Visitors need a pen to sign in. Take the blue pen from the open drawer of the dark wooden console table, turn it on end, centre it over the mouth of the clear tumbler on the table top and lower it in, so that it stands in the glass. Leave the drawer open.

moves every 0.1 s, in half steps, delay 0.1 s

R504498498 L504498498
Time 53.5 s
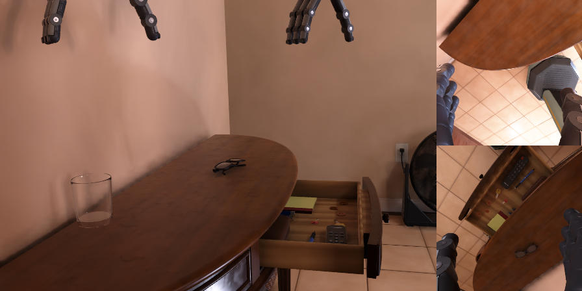C510 R557488511499600499412499452126t500425645i523574647m500574647r477574647e632404496 L458486424500600500587500549126t500576645i523426647m500426647r477426647e499400361

R514498503 L514506503500492500500t500496500i500504500m500504500r500504500e501498506
R529498513 L531520513502482500500t500493500i500508500m500508500r500508500e502498502
R542498520 L546532521506472499500t500490500i500510500m500510500r500510500e491512491
R550498525 L554538525511466495500t500489500i500510500m500510500r500510500e478532480
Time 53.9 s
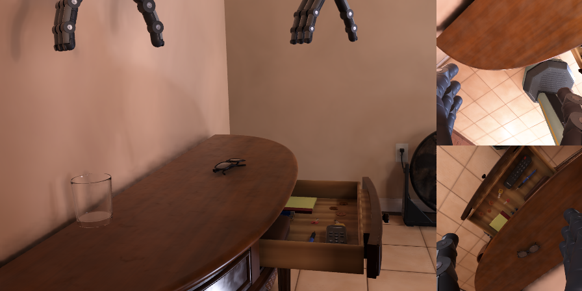C510 R561488513499600499412499452126t500425645i523574647m500574647r477574647e634404497 L462489426500600501582499557121t500571645i523432647m500432647r477432647e500400361

R552500523 L554542525513466493500t500491500i500510500m500510500r500510500e472546473
R550500523 L552542523515466491500t500492500i500511500m500511500r500511500
R548498525 L550540521517466492500t500494500i500511500m500511500r500511500
R550498525 L550538521519468490500t500494500i500511500m500511500r500511500
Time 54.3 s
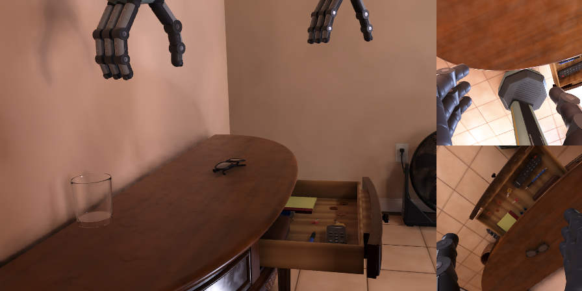C510 R572488519499600499412499452126t500425645i523574647m500574647r477574647e644403501 L473499432504599512564488576097t500560646i523445647m500445647r477445647e495409355

R552498523 L548536521519470488500t500493500i500511500m500511500r500511500
R552498525 L548536521521470486500t500492499i500511500m500511500r500511500
R550498525 L548536521521470486500t500491499i500512500m500512500r500512500
R550498523 L546536519519470486500t500491500i500512500m500512500r500512500
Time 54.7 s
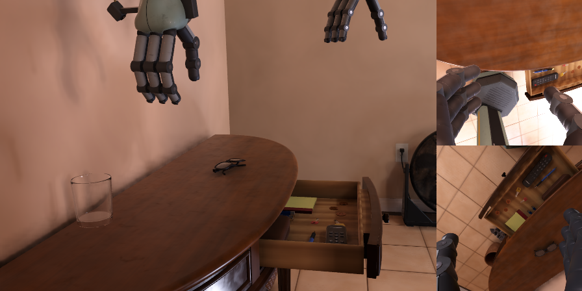C510 R582488525499600499412499452126t500425645i523574647m500574647r477574647e653403503 L483507438508596528543471585077t500553645i523458647m500458647r477458647e490425345

R552498525e534496501 L548538519518470484500t500490500i500512500m500512500r500512500
R550498525 L550538521518470482500t500490500i500511500m500511500r500511500
R550498525 L552538521516470481500t500490500i500505500m500505500r500505500
R552500525 L552540523514470481500t500490500i500504500m500504500r500504500
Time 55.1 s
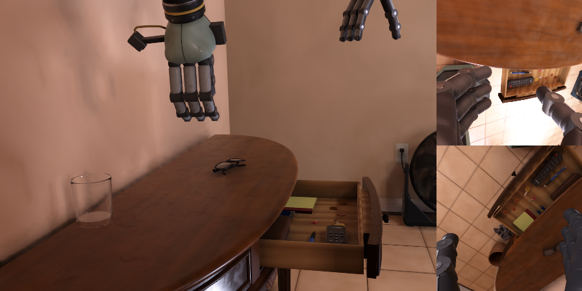C510 R593488531499600499412499452126t500425645i523574647m500574647r477574647e662403504 L493516443512589543518455587053t500542645i523471647m500471647r477471647e489438338

R546500523 L552542525512470479500t500489500
R534498517 L554544525508468479500t500495500
R521498508 L556544525502468480500t500492498i500505499m500505499r500505499
L558544526498468482500t500498500i500501500m500501500r500501500
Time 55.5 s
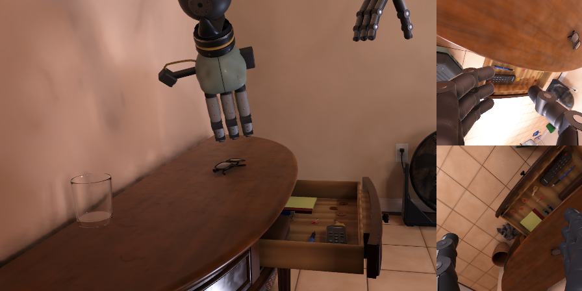C510 R601488535499600499412499452126t500425645i523574647m500574647r477574647e669403505 L505526449514584553490448585042t500533645i523474647m500474647r477474647e488443339

L558546528494466483500t500495500
L556546527489468485500t500493499i500502499m500502499r500502499
L553544529485468487500t500497500i500499500m500499500r500499500
L551544529481468488500e499626596
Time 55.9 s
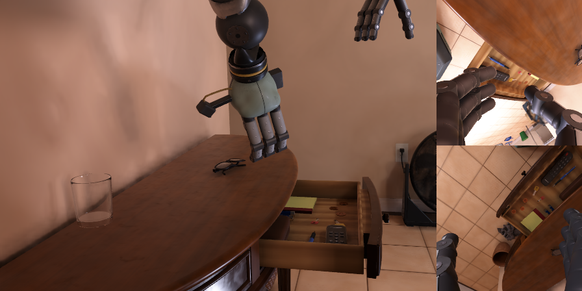C510 R601488535499600500412499452126t500425645i523574647m500574647r477574647e670404505 L517536456512585551462456582033t500527645i523476646m500476646r477476646e483467347

L549544529479470492500e501594613
L545542529478470496500e504566623
L543542530476468496500i500499500m500499500r500499500e506540627
L541542530476470498500e502504629
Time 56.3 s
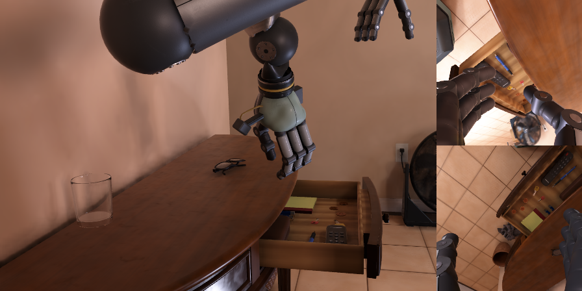C510 R601488535499600500412499452126t500425645i523574647m500574647r477574647e670404505 L527547462507592540441472576035t500527645i523475647m500475647r477475647e483488370

L539544528476470500500e502476629
L536544528476468500500e508466623
L535548530476468500500e522470623
L533550529478468502500e531482612
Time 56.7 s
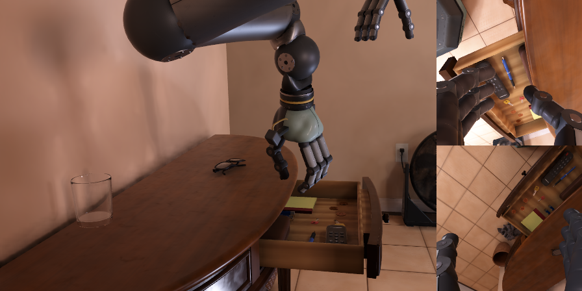C510 R602488535499600500412499452126t500425645i523574647m500574647r477574647e670403505 L535557469501597523424485564035t500527645i523474647m500474647r477474647e484485398

L533550529480468502500e540486604
R502498498 L531552529482466502500e547490597
L531556533483466504500e550492589
L529558533488470503500e553492579
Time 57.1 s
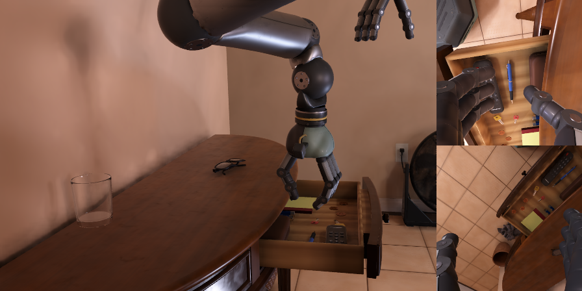C510 R602488535499600500412499452126t500425645i523574647m500574647r477574647e670403505 L541569476495600508411492544035t500527645i523474647m500474647r477474647e491482420

L523552530492480503500e544492561
L518544524e536492546
L511526515e520496524
L504508504e507498509
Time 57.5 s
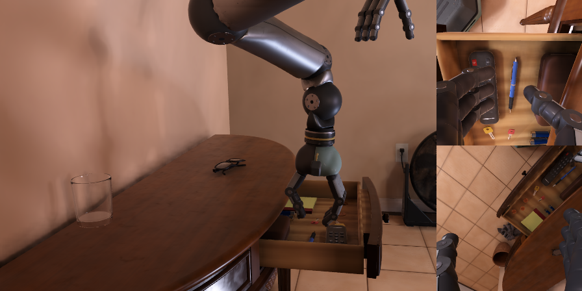C510 R602488536499600499412499452126t500425645i523574647m500574647r477574647e670403505 L546580483493600502406492534036t500527645i523474647m500474647r477474647e501480435

Le500500500
L500498498
hold
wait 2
R500498496
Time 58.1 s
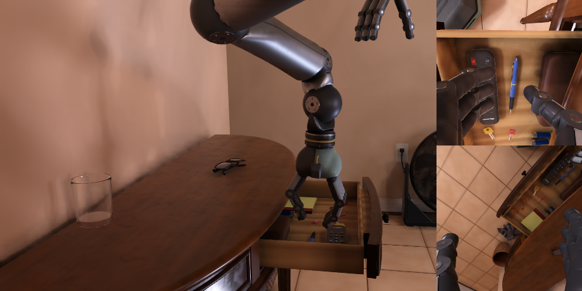C510 R602488536499600499412499452126t500425645i523574647m500574647r477574647e670403505 L546580483493600502406493534036t500527645i523474647m500474647r477474647e502480436

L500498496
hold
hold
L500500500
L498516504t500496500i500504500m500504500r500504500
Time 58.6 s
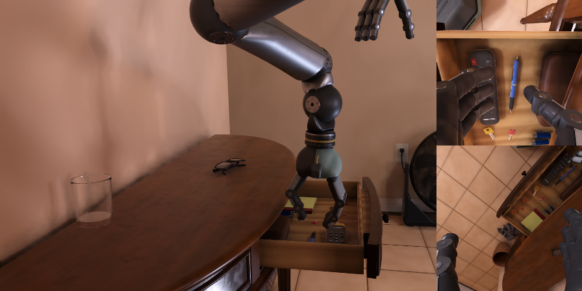C510 R602488535499600499412499452126t500425645i523574647m500574647r477574647e670403505 L546580483493600502406493534036t500527645i523474647m500474647r477474647e502480436

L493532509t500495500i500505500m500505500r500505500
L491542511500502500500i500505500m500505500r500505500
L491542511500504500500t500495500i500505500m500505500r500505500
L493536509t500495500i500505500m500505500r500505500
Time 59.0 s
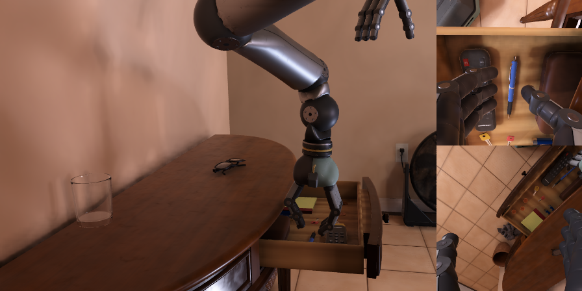C510 R602488535499600499412499452126t500425645i523574647m500574647r477574647e670403505 L545587485493600502406493534028t500524645i523478647m500478647r477478647e504483436

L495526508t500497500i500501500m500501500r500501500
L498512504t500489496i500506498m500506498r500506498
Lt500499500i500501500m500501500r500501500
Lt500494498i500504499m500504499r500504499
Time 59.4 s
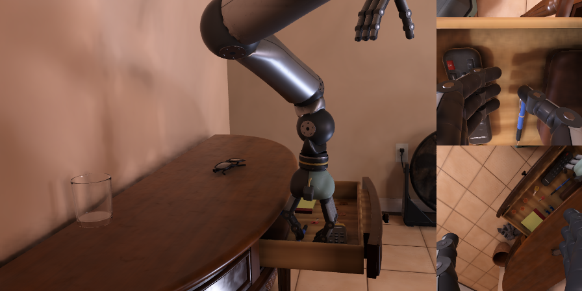C510 R602488535499600499412499452126t500425645i523574647m500574647r477574647e670403505 L543593487493600502407493535018t500518644i523482646m500482646r477482646e506486437

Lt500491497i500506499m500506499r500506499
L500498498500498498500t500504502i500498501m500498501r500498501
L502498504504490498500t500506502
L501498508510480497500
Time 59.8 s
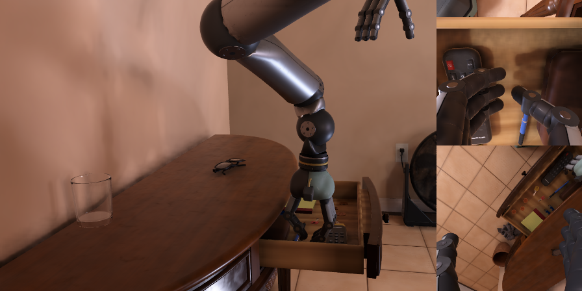C510 R602488535499600499412499452126t500425645i523574647m500574647r477574647e670403505 L543593487494600502407493535007t500512642i523487645m500487645r477487645e506486436

L503496512512472497500
L505496515514470497500
L503498514515468495500
L503498514515468495500t500503501i500499500m500499500r500499500
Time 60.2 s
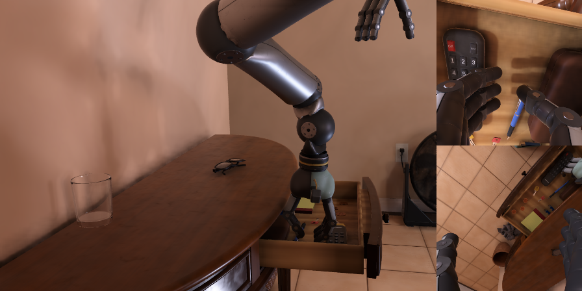C510 R602488535499600499412499452126t500425645i523574647m500574647r477574647e670403505 L544593490494599509402493516019t500519644i523482647m500482647r477482647e504488434

L503498514515470495500t500506501i500495500m500495500r500495500
L502498516515470495500t500511501i500492500m500492500r500492500
L501498514515468495500t500511500i500490500m500490500r500490500
L499498514515468495500t500510500e497510490
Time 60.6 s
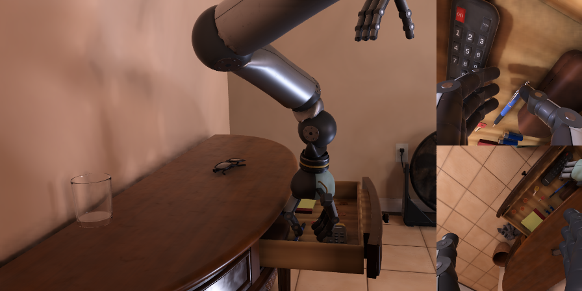C510 R602488535499600499412499452126t500425645i523574647m500574647r477574647e670403505 L545593494494598518400496492027t500523645i523478647m500478647r477478647e502491430

L499498514514468497500t500508499e497508492
L497500514514470497500e499512490
L496500516515470495500t500505499e499514488
L498498516515470495500e501514490
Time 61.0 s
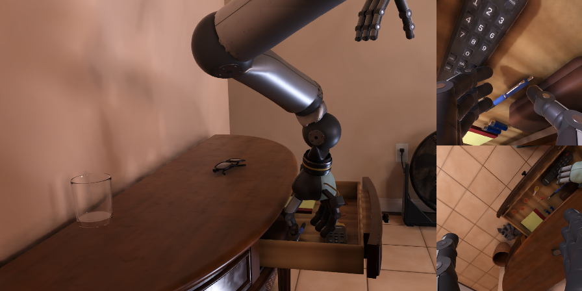C510 R602488535499600499412499452126t500425645i523574647m500574647r477574647e670403505 L544593497491596527405500468043t500532645i523471647m500471647r477471647e502493428

L499500514515470495500t500501500e503516490
L501500514517470496500t500498500e505516492
L501500514517470496500t500497501
L500502516512472497500t500497501
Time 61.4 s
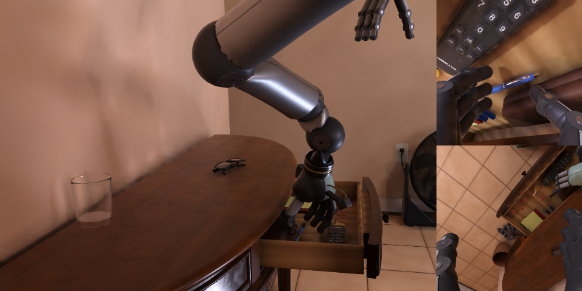C510 R602488535499600499412499452126t500425645i523574647m500574647r477574647e670403505 L544593501487593535416508447045t500534645i523471647m500471647r477471647e503496426

L500504524508482499500
L501506528t500498500
L498512520
L499516510
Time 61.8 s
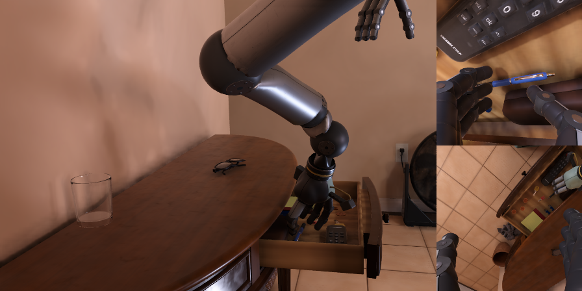C510 R602488535499600499412499452126t500425645i523574647m500574647r477574647e670403505 L544594506483590539424513436043t500531645i523471647m500471647r477471647e505499427

L502516502
L502512498
L500508496
hold
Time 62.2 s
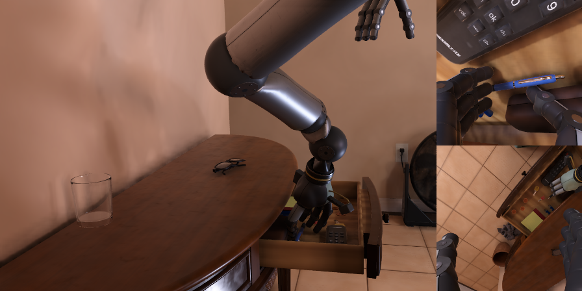C510 R602488535499600500412499452126t500425645i523574647m500574647r477574647e670403505 L544597508483590540424513437042t500531645i523472646m500471647r477471647e507500428

hold
L505502490498510498500t500496500i500503501m500504500r500504500
L507496487498520496500t500493500i500506501m500508500r500508500
L507496487496526496500t500490500i500510500m500511500r500511500
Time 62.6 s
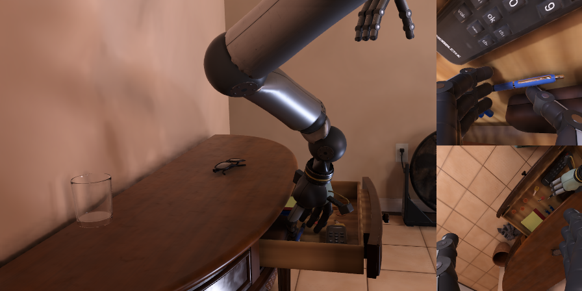C510 R602488535499600499412499452126t500425645i523574647m500574647r477574647e670403505 L544597508485591540422514439041t500530645i523472646m500472647r477472647e506500427

L503496488494526495500i500508500m500504500r500504500
L501498488492524495500t500488496i500507498m500506498r500506498
L499498490490524495500t500477491i500512496m500513496r500513496
L497498492488524497500t500500501i500501500m500502500r500502500e499480514
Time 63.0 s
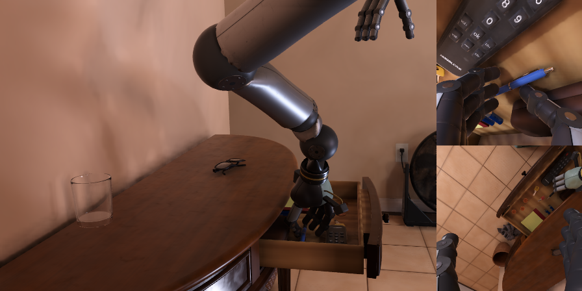C510 R602488535499600499412499452126t500425645i523574647m500574647r477574647e670403505 L545596505496593538413515454022t500520645i523481647m500480647r477480647e503497426

L499498492486522499500t500504502
L501498494484522500500t500498500i500502500m500502500r500502500
L502500496484522502500t500503502i500499501m500500501r500500501
L504500496481522506500t500498500i500501500m500501500r500502500
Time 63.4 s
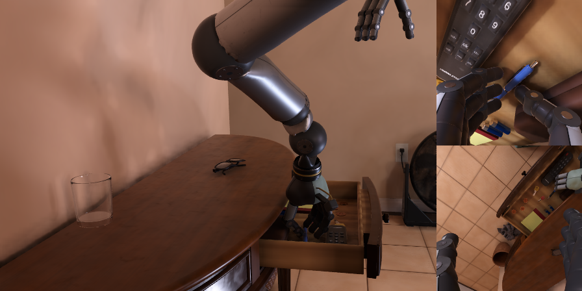C510 R602488535499600500412499452126t500425645i523574647m500574647r477574647e670403505 L545596504503596528406512469013t500515643i523484646m500484646r477484646e503493429

L504500496479522508500t500504502i500499501m500499501r500499501
L504500498479522510500t500504501
L504498498481520512500
L502496498487512509500t500504501
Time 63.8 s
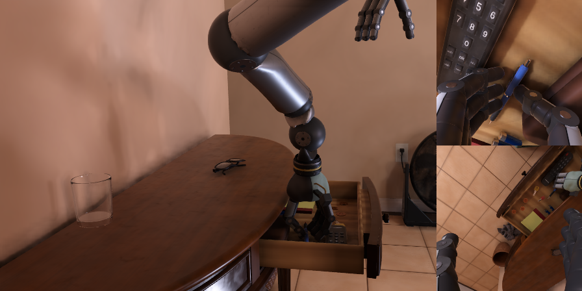C510 R602488535499600500412499452126t500425645i523574647m500574647r477574647e670403505 L546597503501599513401503484012t500515644i523485646m500485647r477485647e510491438

L500498498t500503501
Lt500503501
Lt500502501
hold
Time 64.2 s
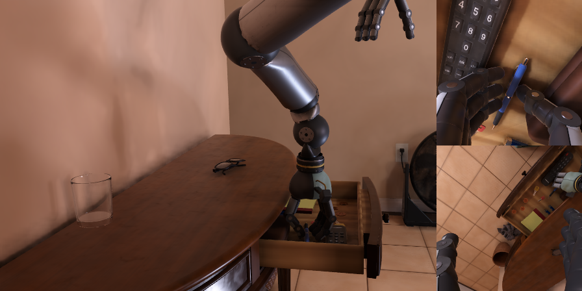C510 R602488535499600499412499452126t500425645i523574647m500574647r477574647e670403505 L546597503498600508401499489015t500518645i523485646m500485647r477485647e514490442

Lt500499500i500501500m500502500r500502500
L500498500493500505500t500494500i500505500m500505500r500505500
L500498500489500509500m500505500r500505500
L502498500491500505500t500494500i500505500m500505500r500505500
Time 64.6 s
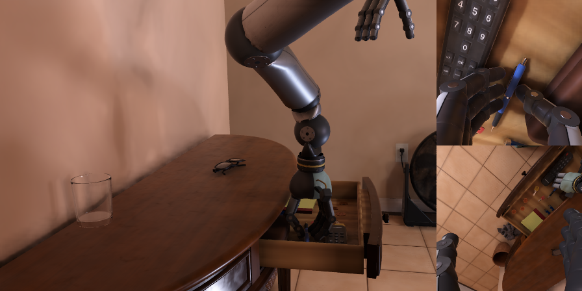C510 R602488535499600500412499452126t500425645i523574647m500574647r477574647e670403505 L546597503495600504401496489011t500516645i523487647m500487647r477487647e515490443

L502498500498498502500t500494500i500505500m500505500r500506500
L502500502500490500500t500499500i500505500m500505500r500500499
L499500506502478500500t500500499i500505500m500505500
L501500510502470500500t500496498i500500499m500501499r500502499
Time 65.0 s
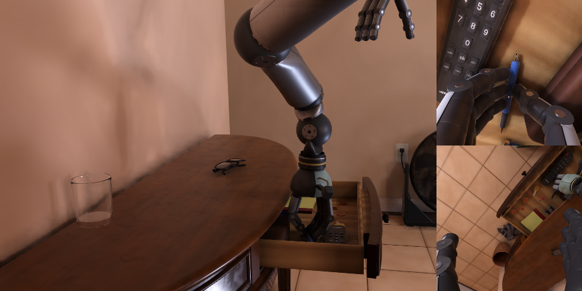C510 R602488535499600499412499452126t500425645i523574647m500574647r477574647e670403505 L546597503494600502402494483001t500512646i523493647m500493647r477491647e519490445

R500498498 L501500512502468502500m500500499
L503498512504466502500t500496499i500498500
L503498510504466500500
L501498512504466500500
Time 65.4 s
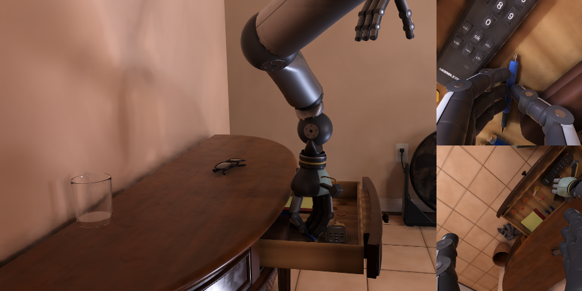C510 R602488536499600499412499452126t500425645i523574647m500574647r477574647e670403505 L547597506492600502409494459000t500510645i523492646m500492647r477492646e522492446

L500498516504466500500t500499500m500502499
L502498518502466498500
L502500518502468498500
L504500517504468500500
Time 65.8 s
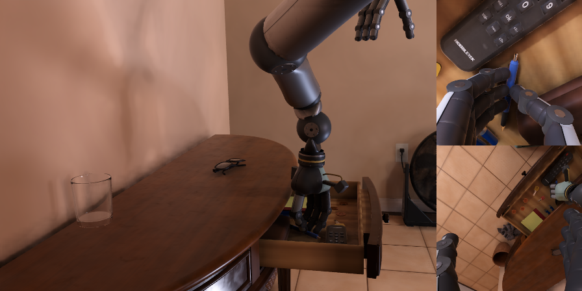C510 R602488535499600499412499452126t500425645i523574647m500574647r477574647e670403505 L547597510492600502423495437000t500510645i523492646m500493646r477493646e525493448

L504498517504466500500
L503498514504466498500m500501500
L503500512504466498500
L501500512502466500500t500498499
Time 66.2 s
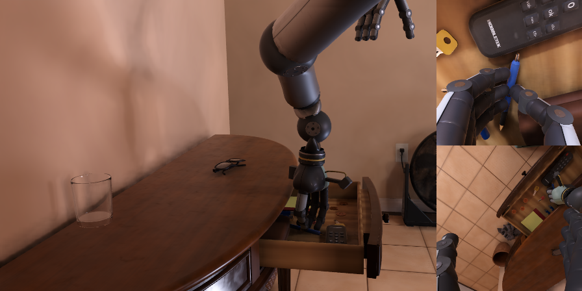C510 R602488535499600499412499452126t500425645i523574647m500574647r477574647e670403505 L548597514492600502441497419000t500510645i523492646m500493646r477492646e530494449

L503500512502468500500
L503500510504472500500
L501498506504476498500t500499500
L502498502502486498500m500501500
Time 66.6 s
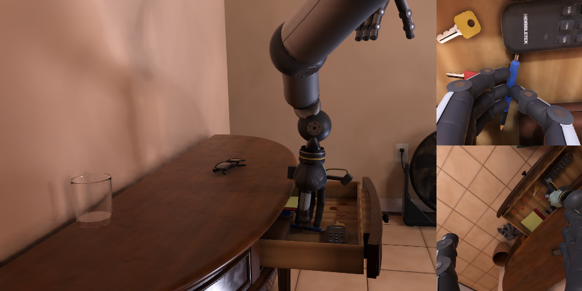C510 R602488535499600499412499452126t500425645i523574647m500574647r477574647e670403505 L548597517492600502461499408000t500509644i523492646m500493646r477492646e534495451

L500496500t500501500m500499500r500499500
L500490498502498500500i500499500
L502482496504494500500t500502500i500498500m500499500r500498500
L503474494506492501500t500504500i500495500m500495500r500496500e476492496
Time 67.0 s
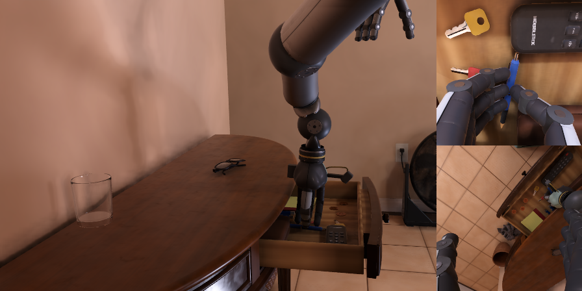C510 R602488536499600499412499452126t500425645i523574647m500574647r477574647e670403505 L548596517492600503467500406000t500510645i523492646m500492646r477492646e534495451

L504470496506494501500t500508500i500492500m500492500r500492500e476488496
L502474496504494500500t500510500i500490500m500489500r500490500
L502480496504494500500r500491500
L502488496t500506500
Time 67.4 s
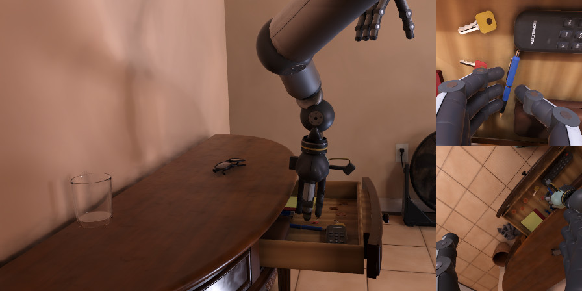C510 R602488535499600499412499452126t500425645i523574647m500574647r477574647e670403505 L549590517491599507471504404016t500517645i523483646m500484646r477484646e528494449

hold
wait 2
Li500499500m500499500r500499501
Lt500508503i500488503m500492502r500488504
Lt500525506i500461504m500475505r500462504
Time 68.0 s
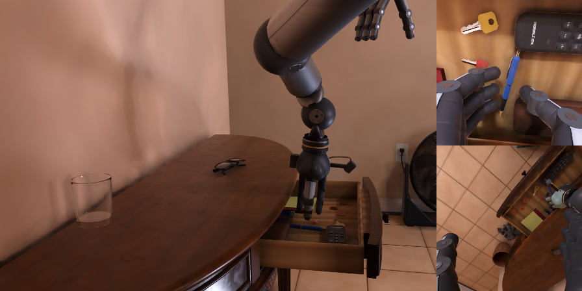C510 R602488535499600499412499452126t500425645i523574647m500574647r477574647e670403505 L549589517491599507472504404024t500522645i523480646m500480646r477480646e527494449

Lt500539504i500438495m500458503r500435492
Lt500545499i500433482m500455498r500433481
Lt500532496i500453479m500468495
Lt500520495
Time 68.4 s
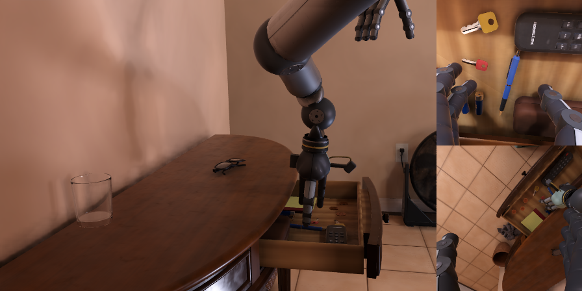C510 R602488535499600499412499452126t500425645i523574647m500574647r477574647e670403505 L549589517491599507472504404094t500554651i523423646m500442651r477421645e527494449

Lt500511496i500490492r500492493
Lr500496496
L500498498500502500500t500502499m500501500
L502498498500510500500t500497499m500504500
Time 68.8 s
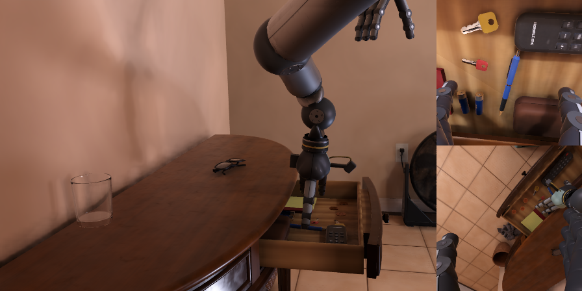C510 R602488535499600499412499452126t500425645i523574647m500574647r477574647e670403505 L550589517491599507472504404126t500574646i523398630m500427647r477401632e527494449

L504498496500516498500
L504498496500512498500t500497499m500504499
Lt500494502i500501501m500511503r500497497
Lt500500499i500500499m500500499r500496496
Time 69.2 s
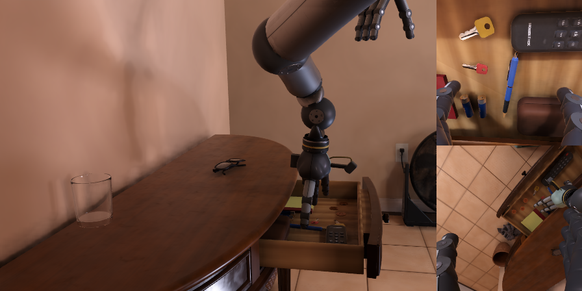C510 R602488535499600499412499452126t500425645i523574647m500574647r477574647e670403505 L550589517492599508464505407122t500571645i523397629m500431647r477402633e526493448

Lt500497501i500501500m500506501
Lt500487502i500502502m500520502r500498498
Lt500499499i500498498m500500499r500495496
Lt500498499m500498498
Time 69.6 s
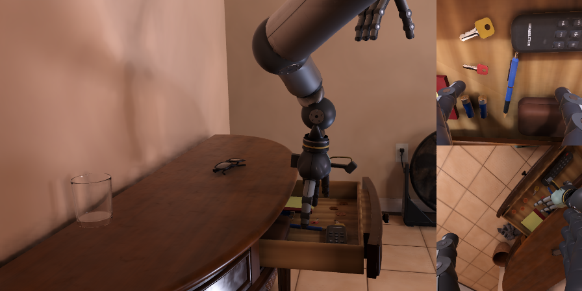C510 R602488535499600499412499452126t500425645i523574647m500574647r477574647e670403505 L550589517492599508464505407108t500566646i523401633m500441648r477402634e527493448

Lt500498498m500496497
Lt500493499m500504499
Lt500490499m500509499
Lt500490500m500505500
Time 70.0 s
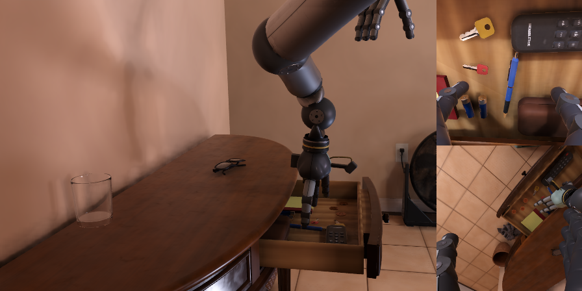C510 R602488535499600499412499452126t500425645i523574647m500574647r477574647e670403505 L550589517492599508464505407101t500561645i523401632m500442647r477399630e527493448

Lt500498500m500505500
hold
Lt500500499
Lt500498500
Lt500496500m500501500
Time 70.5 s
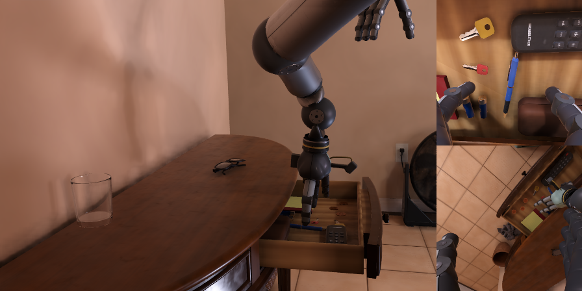C510 R602488535499600499412499452126t500425645i523574647m500574647r477574647e670403505 L550589517492599508464505407088t500555645i523401632m500449647r477398630e527493448

Lt500492501m500514500r500500499
Lt500483500i500501500m500528497r500503503
Lt500499500i500496497m500501500r500499499
Lt500500499m500495500r500497497
